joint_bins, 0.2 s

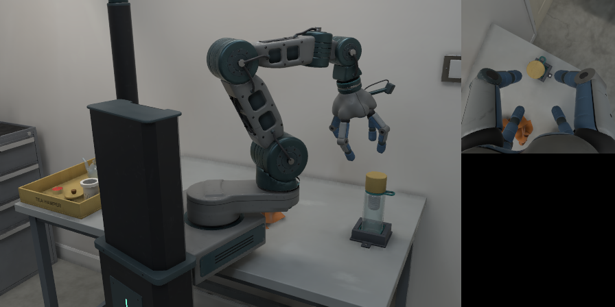R joints 45 -19 -34 131 2 67 156, 396 -227 285, 25 -14 -96, -96 4 -26, 89, tips 0 -54 158, 54 0 158, 0 54 158, -54 0 158. Torso joints 582. Base. Camera -680 -766 650, 69 65 -31, 68 -73 -2

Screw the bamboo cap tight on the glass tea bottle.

127 122 107 144 136 132 127 142 128 128 128 128 128 128 128 128 128 128 128 128 129 128 128 128
